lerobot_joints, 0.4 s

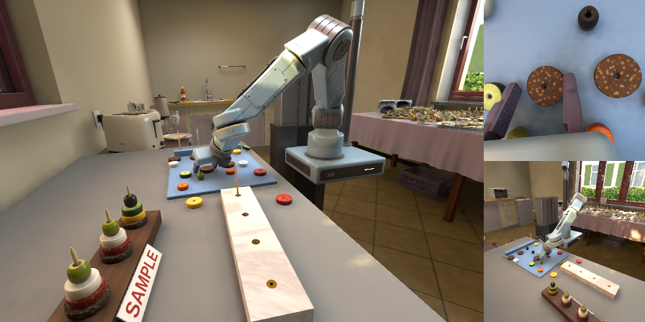R joints 33 51 -41 98 -29 54 -86, 214 -507 28, -63 -22 -74, -33 94 0, 54. Torso joints 483. Camera 903 -577 269, -92 22 -32, 24 97 -4
{"j1.pos": 32.9, "j2.pos": 51.3, "j3.pos": -41.2, "j4.pos": 97.8, "j5.pos": -29.1, "j6.pos": 53.9, "j7.pos": -86.3, "grip.pos": 75, "t1.pos": 482.7}

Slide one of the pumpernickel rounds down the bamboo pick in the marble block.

{"j1.pos": 32.8, "j2.pos": 51.2, "j3.pos": -41.2, "j4.pos": 98.1, "j5.pos": -29.2, "j6.pos": 53.3, "j7.pos": -86.3, "grip.pos": 64, "t1.pos": 482.7}
